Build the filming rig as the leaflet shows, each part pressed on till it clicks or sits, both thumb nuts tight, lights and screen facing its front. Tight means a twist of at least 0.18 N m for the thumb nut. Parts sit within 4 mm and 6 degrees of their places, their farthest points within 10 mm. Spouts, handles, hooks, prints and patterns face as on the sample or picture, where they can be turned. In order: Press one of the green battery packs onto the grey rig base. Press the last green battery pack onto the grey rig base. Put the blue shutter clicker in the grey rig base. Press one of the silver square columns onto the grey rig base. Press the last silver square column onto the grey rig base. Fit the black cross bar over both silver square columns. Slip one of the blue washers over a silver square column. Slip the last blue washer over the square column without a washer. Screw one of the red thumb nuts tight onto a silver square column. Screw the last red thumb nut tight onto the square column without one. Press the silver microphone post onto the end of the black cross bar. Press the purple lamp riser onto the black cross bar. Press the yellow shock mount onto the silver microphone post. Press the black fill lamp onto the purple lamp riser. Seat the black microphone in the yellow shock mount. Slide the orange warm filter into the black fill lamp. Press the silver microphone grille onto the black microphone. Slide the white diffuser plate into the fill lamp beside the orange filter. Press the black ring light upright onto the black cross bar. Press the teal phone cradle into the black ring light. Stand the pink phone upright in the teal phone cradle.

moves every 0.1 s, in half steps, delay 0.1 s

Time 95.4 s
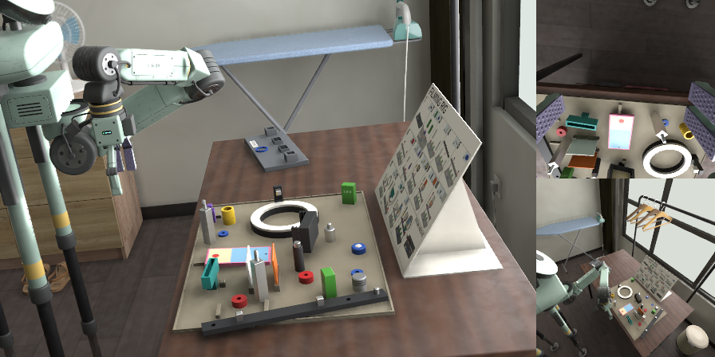C522 R406623581500600500494500600120e444590658

hold
R500494500
R500480500e500482500
R500464500e500464500
R500456500e500456500
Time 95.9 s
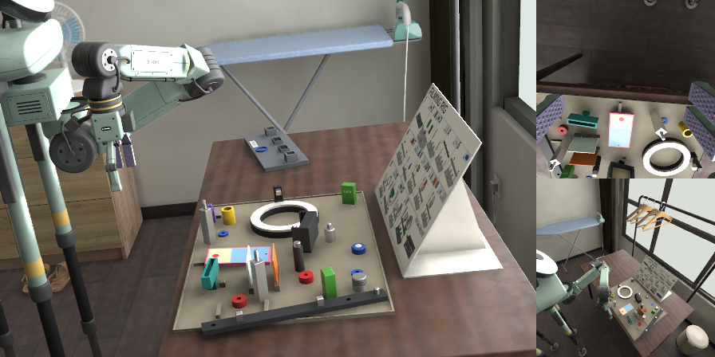C522 R406620581500600500494500600120e444589658

R500458500e500458500
R500468500e501464502
R500484500e503482501
Re502496499
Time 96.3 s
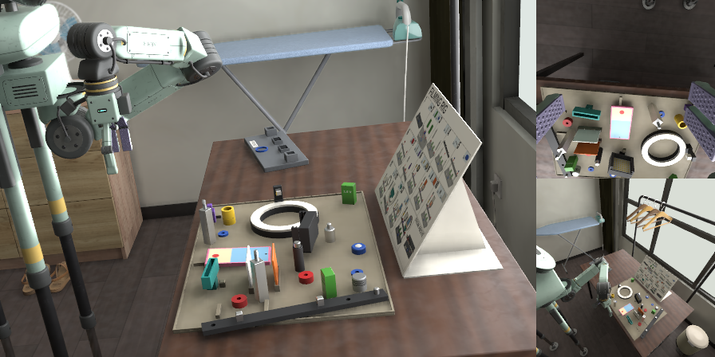C522 R406611581500600500494500600120e444579658

hold
hold
hold
B501499501
B504493507
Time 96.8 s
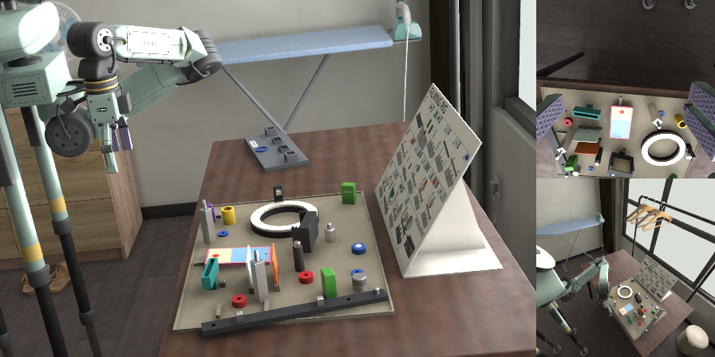C522 R406611581500600500494500600120e444579658

B509484516
B514475524
B517469530
B519466534
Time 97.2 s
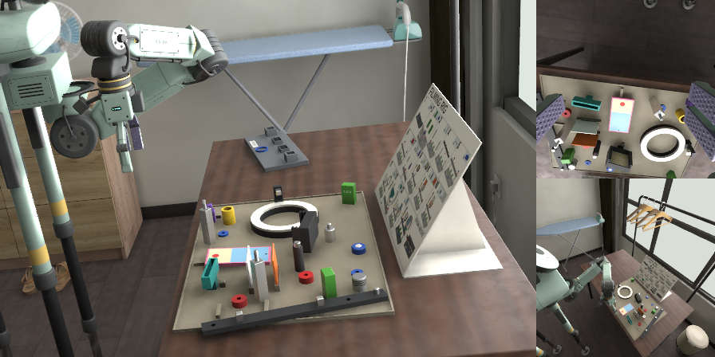C522 R415611579500600500488500599120e448579658

B519467533
B517470530
B514476524
B509484516
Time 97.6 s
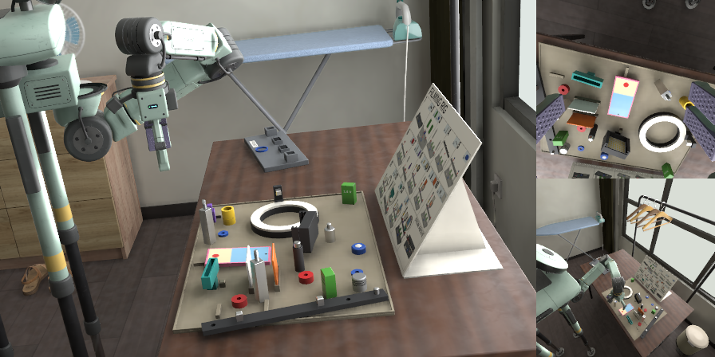C522 R431612577500600500479500598120e456579659

hold
hold
hold
hold
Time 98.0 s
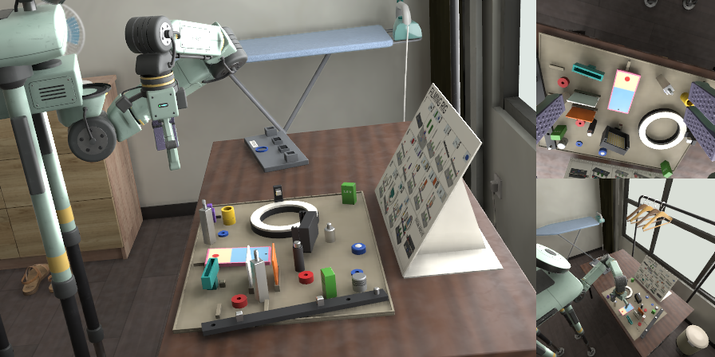C522 R433611577500600500477500597120e459579659

hold
hold
hold
R509494495500494500460
R519488488500488500460
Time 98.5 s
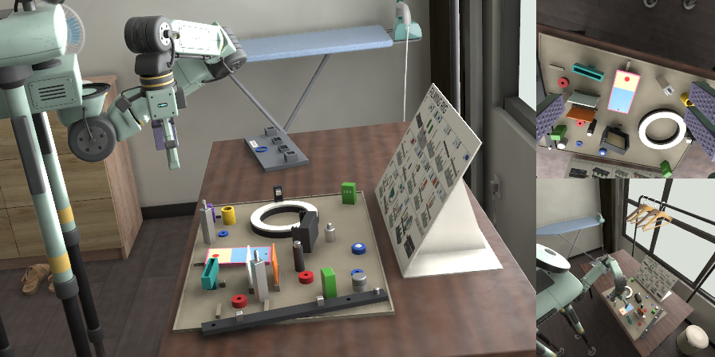C522 R433611577500600500477500597120e459579659

R533492481500478500460
R549502473500470500460
R556508468500466500460
R559512465499462498460
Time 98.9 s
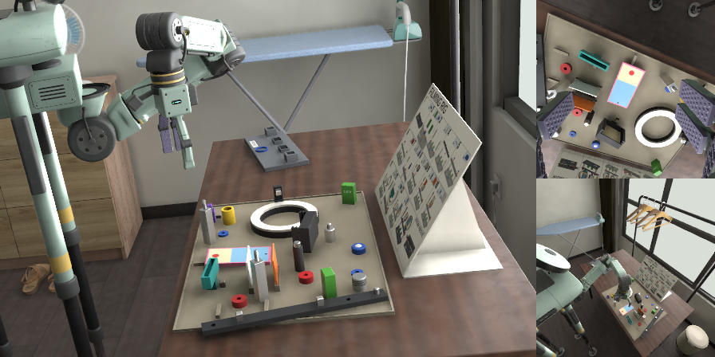C522 R441610573500600500462500592102e458577657

R561516464499462498460
R560518466499462498460
R562520466497462499460
R560522466497462499500
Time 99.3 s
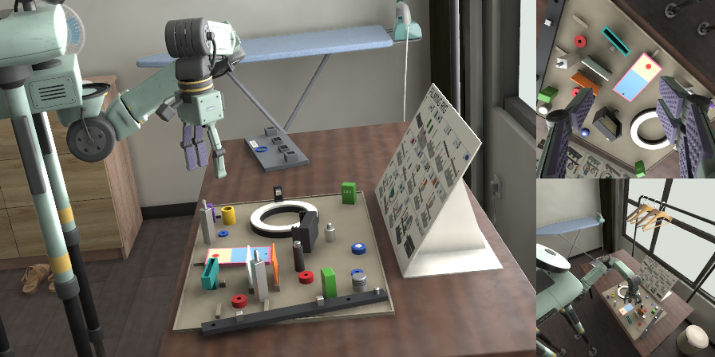C522 R454614565500600501437499577065e458576652

R562524466499462498500
R561524464499462498500
R561526464499460498500
R561528464499460498500
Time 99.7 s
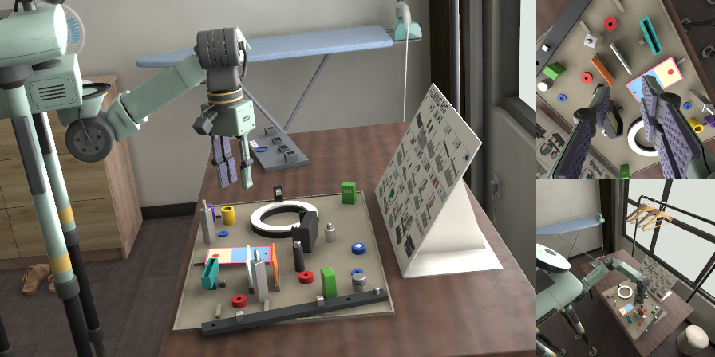C522 R468618558500600500417500556034e459577645

R559530465499462498500
R561532464497462499500
R559534465497462499500
R562538466499462498500
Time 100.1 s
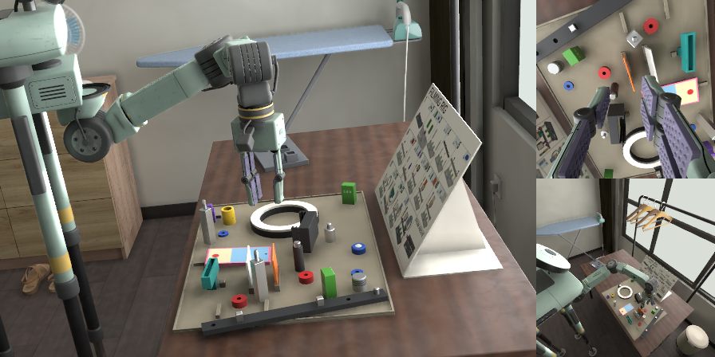C522 R481625550500600500404500529034e460580636

R561542464500462500500
R559546465499462498500
R557554465499464498500
R551558470499468498500
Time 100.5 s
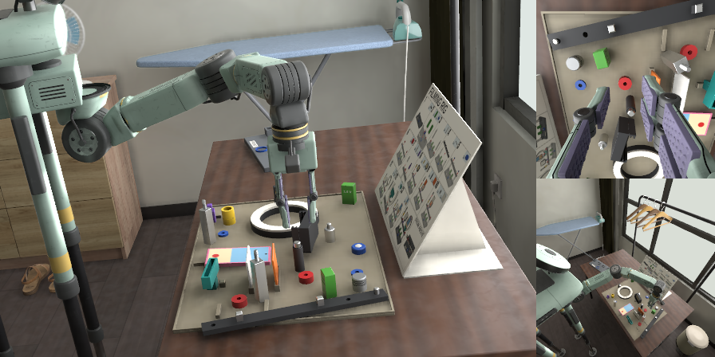C522 R495634542500600500400500499034e460586624

R536552478499478498500
R519542488499488498500
R507522495
R502506499
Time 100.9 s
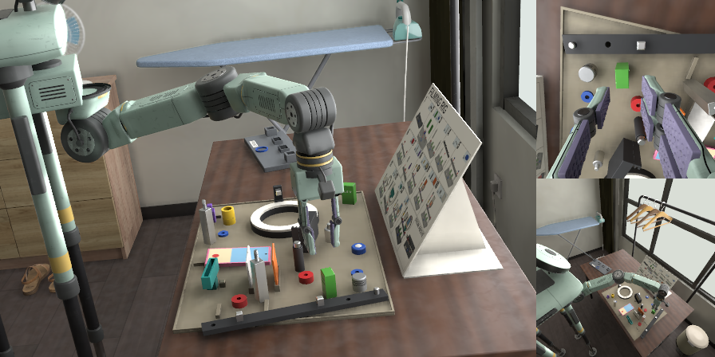C522 R503645537500600501402500482034e460592616

hold
R500500500
R500502500
R503510501498498501500
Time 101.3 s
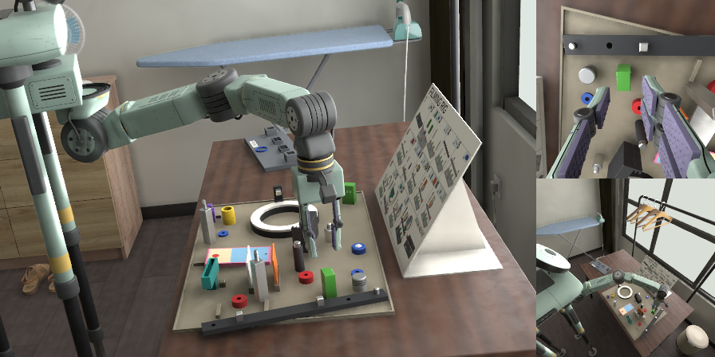C522 R503646537500600500402500482034e460593616

R503520501
R503536501500498500500
R503550501
R503556501
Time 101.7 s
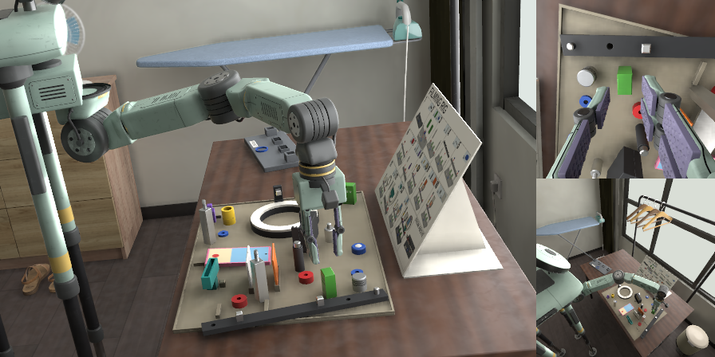C522 R504650538500600500402500481034e461595617

R501554502
R500542500
R500526500
R500512500
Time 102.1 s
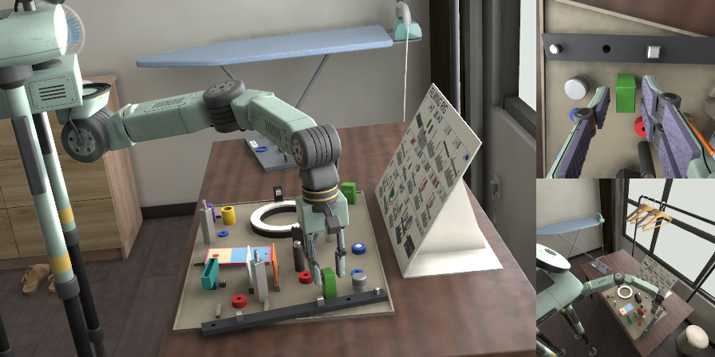C522 R504661538500600500402500480034e462600618

R500504500
hold
R500500500500500500475
hold
R500498500
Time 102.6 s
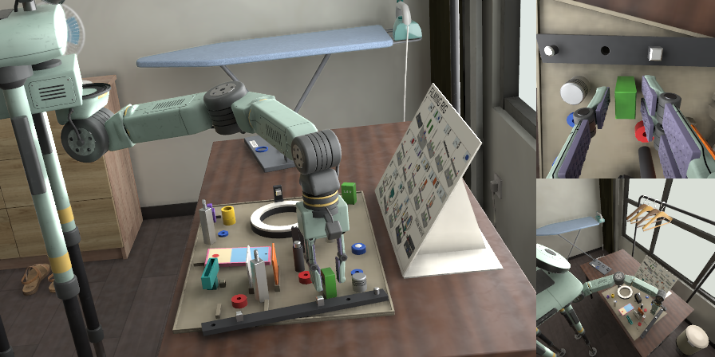C522 R504663538500600500402500480034e462601618

hold
hold
hold
hold
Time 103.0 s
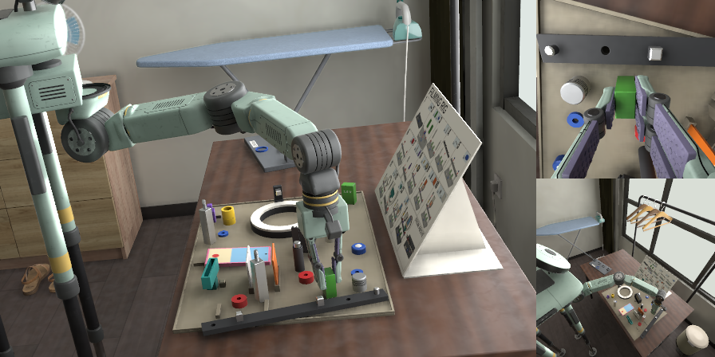C522 R504663538500600500402500480019e462601618

hold
hold
hold
hold
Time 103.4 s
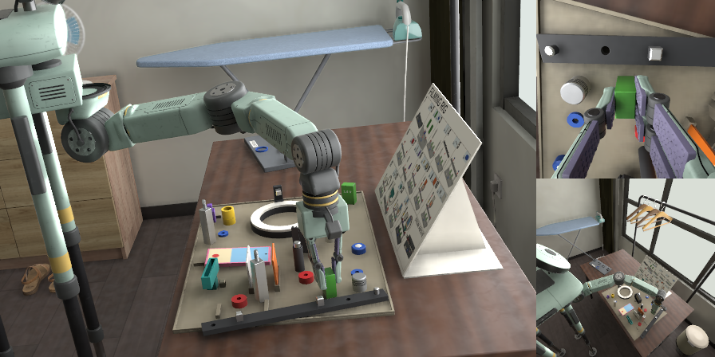C522 R504663538500600500402500480019e462601618

hold
R501484502
R500464506
R497440525
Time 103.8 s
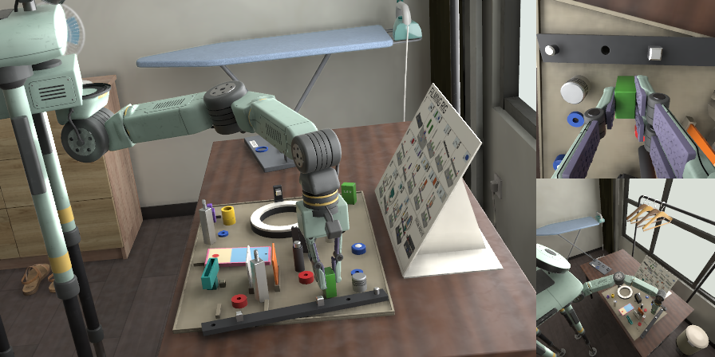C522 R504662538500600500402500480019e462600618

R494428545
R493430571
R491444589
R491456600
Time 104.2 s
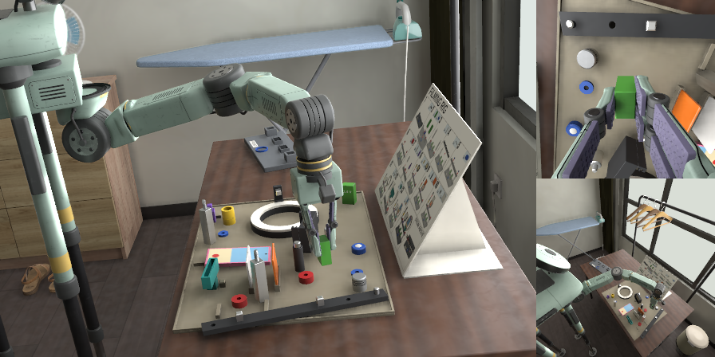C522 R503648547501600499402501480019e463592629

R490468602
R491474606
R490480609501498502500
R489486607
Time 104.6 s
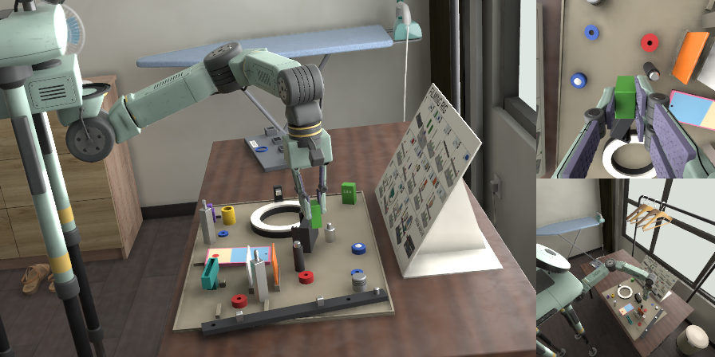C522 R501640570501600499402501480019e462585652

R490488609
R490490609
R489494611
R490496609
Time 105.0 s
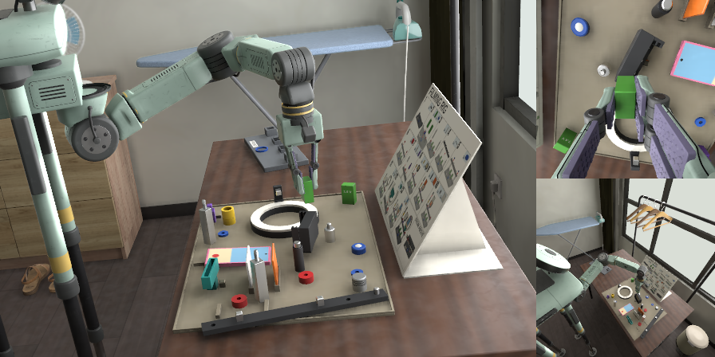C522 R498637593501600499402501479019e456583674

R490498609
R490500609
R491500611
R491502611
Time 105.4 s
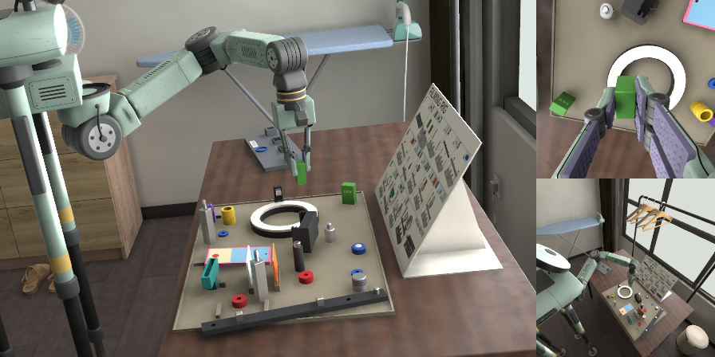C522 R496636617501600499402500480019e446583693

R489504607
R489504607
R490504609
R490506609501498502500
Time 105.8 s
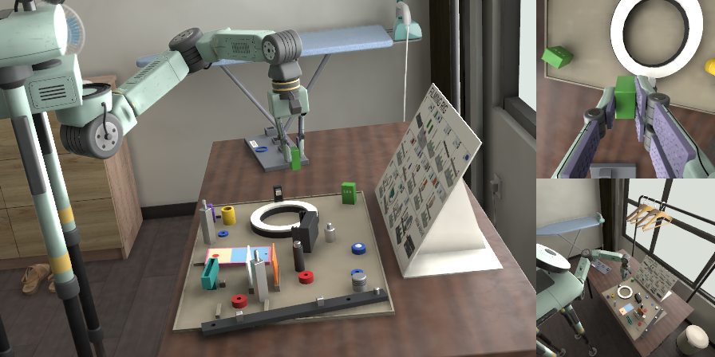C522 R494637641501600499402500480019e433585709

R489508607
R491508606
R490508609
R489510607
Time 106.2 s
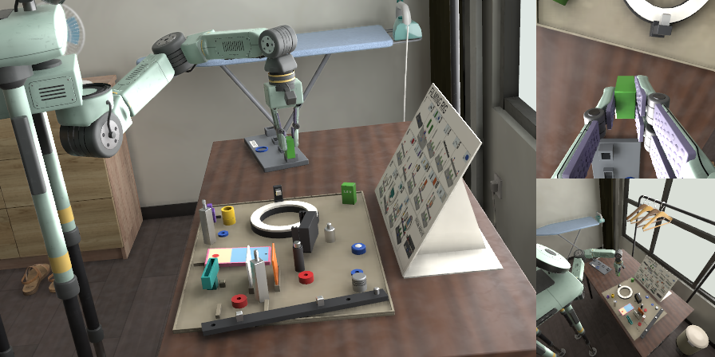C522 R491639666500600499402500479019e420589720

R490510609
R489512607
R489512607
R491514606
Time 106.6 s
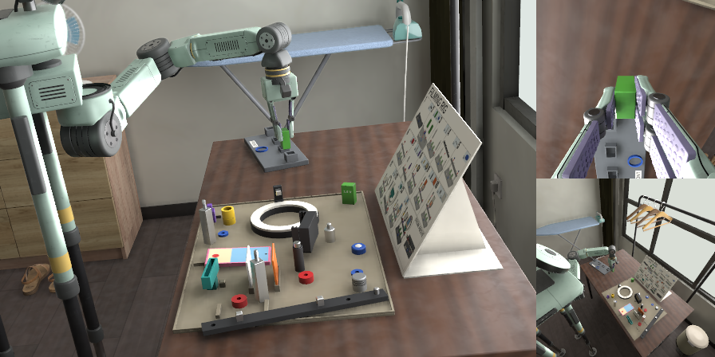C522 R489641689500600499402499479019e408593727

R491514606502498499500
R489514607
R489514607
R489518607
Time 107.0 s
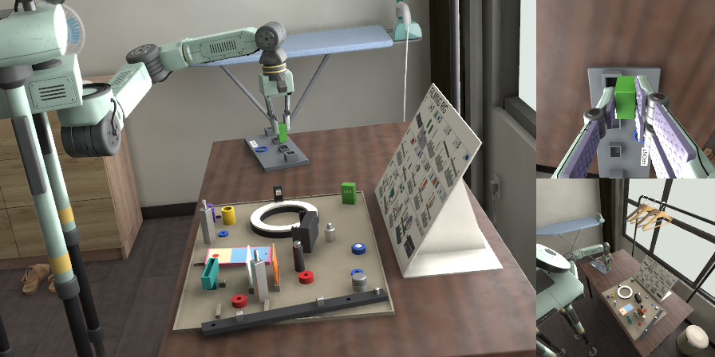C522 R487644713500600499402500478019e399596731

R490520609
R491520604
R490520602
R492524591
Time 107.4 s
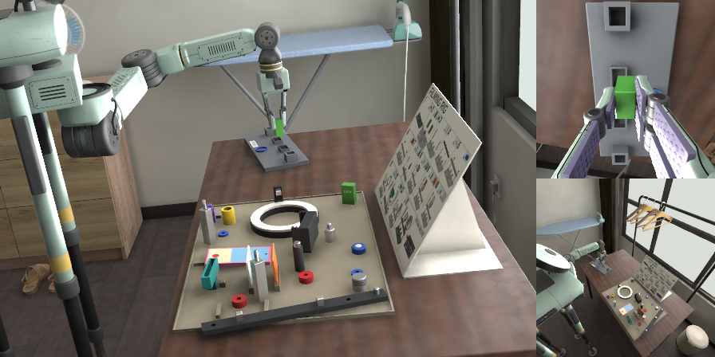C522 R484648737500600499402500478019e395600732

R493524578
R497524548
R500522522
R502512506
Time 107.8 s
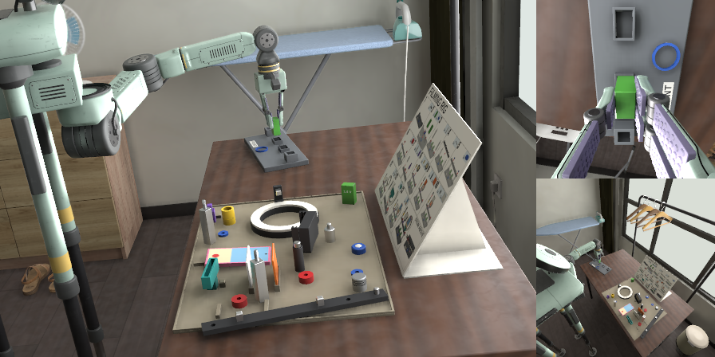C522 R483654754500600499402500478019e395603732

hold
hold
R499500498
hold
R500504500
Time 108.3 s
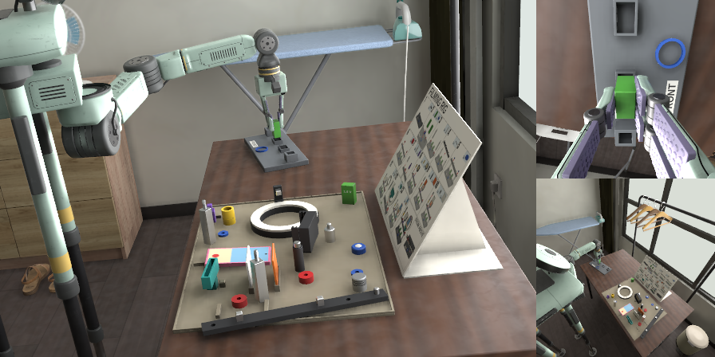C522 R483655754500600500402500478019e395603733

R500508500
R500514500
R500516500
R500516500
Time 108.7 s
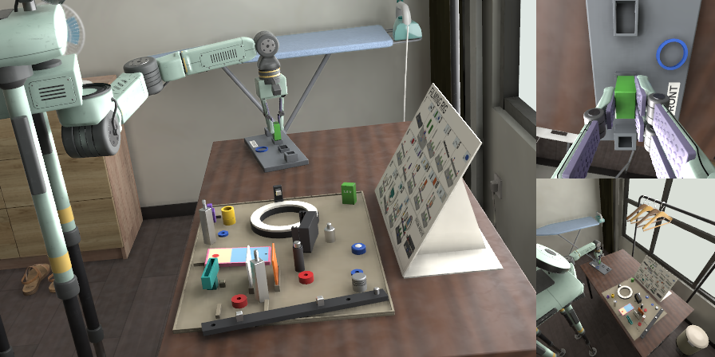C522 R483658754500600499402500478019e395604733

R499520498
R499526498
R499530498
R500538500
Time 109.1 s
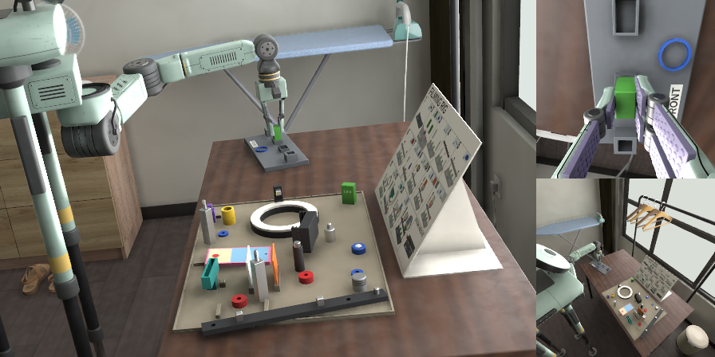C522 R483659754501600500402501478019e395605733

R500544500499500503500
R499542498
hold
hold
R499522498
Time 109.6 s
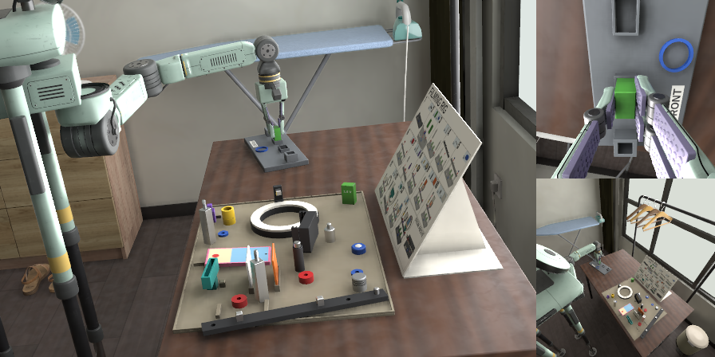C522 R483660754501600500402501478019e395606733

R499504498500500500500
R499498498
R499496498
R499494498
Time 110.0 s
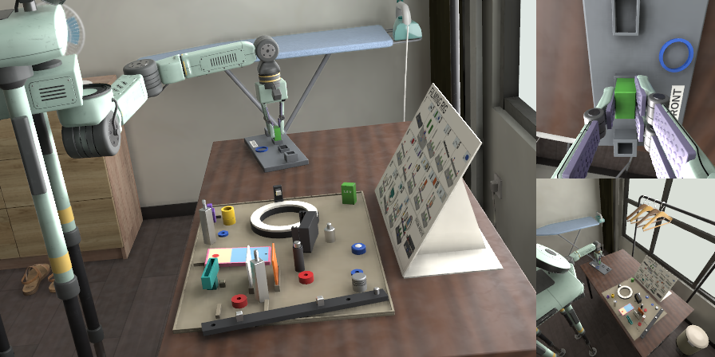C522 R483660754501600500402501478019e395606733

hold
hold
R499494498500500500511
hold
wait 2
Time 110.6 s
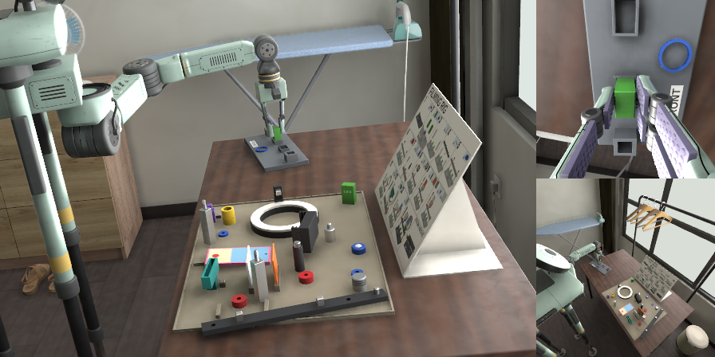C522 R483660754501600500402501478026e394605733

hold
hold
R500492500
R500476500
R504454494500498500504
